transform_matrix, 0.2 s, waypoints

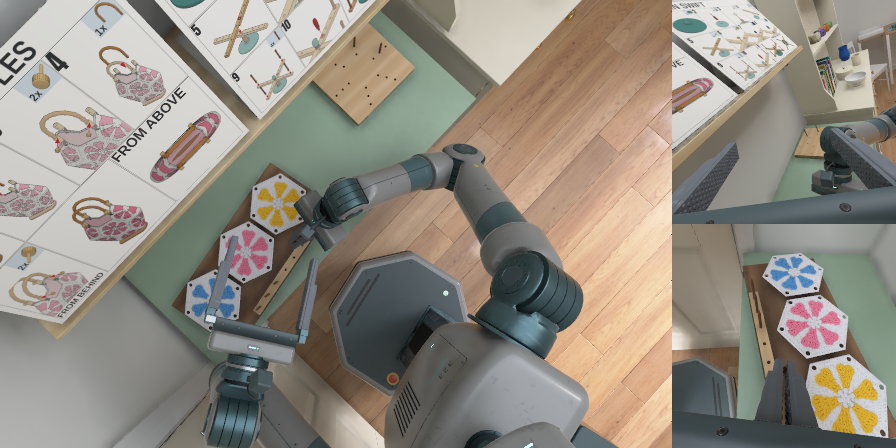R 480 -83 115, 23 54 -81, 92 -40 -1, 5. L 465 -63 479, 35 -89 -29, -92 -27 -27, 128. Camera 382 -136 1201, 3 -4 -100, -84 -54 -1
right matrix: 0.324 0.919 0.226 0.480 0.741 -0.395 0.543 -0.083 0.588 -0.008 -0.809 0.115; gripper: 0.005
left matrix: -0.166 -0.923 0.346 0.465 -0.365 -0.268 -0.892 -0.063 0.916 -0.275 -0.293 0.479; gripper: 0.128

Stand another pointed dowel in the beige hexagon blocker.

right matrix: 0.467 0.819 0.334 0.487 0.663 -0.574 0.480 -0.152 0.585 -0.002 -0.811 0.115; gripper: 0.000
left matrix: -0.167 -0.923 0.347 0.465 -0.365 -0.269 -0.891 -0.063 0.916 -0.275 -0.292 0.479
